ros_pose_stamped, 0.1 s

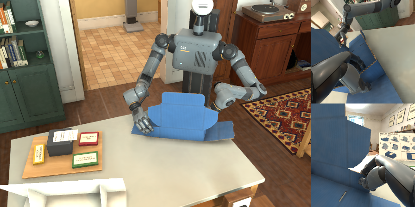R 696 -64 854, 10 67 -73, 93 21 32, 0, tips 17 38 123, 24 53 125, 6 50 122, -13 48 120. L 548 173 838, 1 1 -100, -31 95 0, 48, tips 17 -14 124, 26 -79 125, 6 -79 125, -13 -40 66. Base. Camera 1755 355 1829, -76 -28 -58, -36 93 1
right_pose: {position: {x: 0.6964, y: -0.0644, z: 0.8545}, orientation: {x: -0.538, y: -0.759, z: -0.327, w: 0.165}}
right_gripper: {position: 0.0000}
right_thumb: {thumb_x: 0.0168, thumb_y: 0.0384, thumb_z: 0.1229}
right_index: {index_x: 0.0240, index_y: 0.0531, index_z: 0.1249}
right_middle: {middle_x: 0.0056, middle_y: 0.0505, middle_z: 0.1224}
right_ring: {ring_x: -0.0126, ring_y: 0.0476, ring_z: 0.1195}
left_pose: {position: {x: 0.5485, y: 0.1732, z: 0.8381}, orientation: {x: -0.156, y: 0.988, z: 0.003, w: 0.003}}
left_gripper: {position: 0.0482}
left_thumb: {thumb_x: 0.0172, thumb_y: -0.0143, thumb_z: 0.1236}
left_index: {index_x: 0.0264, index_y: -0.0787, index_z: 0.1245}
left_middle: {middle_x: 0.0056, middle_y: -0.0793, middle_z: 0.1247}
left_ring: {ring_x: -0.0131, ring_y: -0.0402, ring_z: 0.0662}
base: {forward: 0.0000, left: 0.0000, turn_left: 0.000}

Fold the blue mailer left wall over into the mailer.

right_pose: {position: {x: 0.6959, y: -0.0642, z: 0.8498}, orientation: {x: -0.538, y: -0.760, z: -0.325, w: 0.165}}
right_thumb: {thumb_x: 0.0202, thumb_y: 0.0696, thumb_z: 0.1076}
right_index: {index_x: 0.0220, index_y: 0.0273, index_z: 0.1110}
right_middle: {middle_x: 0.0056, middle_y: 0.0426, middle_z: 0.1182}
right_ring: {ring_x: -0.0126, ring_y: 0.0456, ring_z: 0.1185}
left_pose: {position: {x: 0.5545, y: 0.1587, z: 0.8350}, orientation: {x: -0.157, y: 0.988, z: 0.003, w: 0.004}}
left_gripper: {position: 0.0489}
left_thumb: {thumb_x: 0.0172, thumb_y: -0.0142, thumb_z: 0.1236}
left_index: {index_x: 0.0262, index_y: -0.0786, index_z: 0.1246}
left_middle: {middle_x: 0.0056, middle_y: -0.0794, middle_z: 0.1247}
left_ring: {ring_x: -0.0133, ring_y: -0.0406, ring_z: 0.0660}
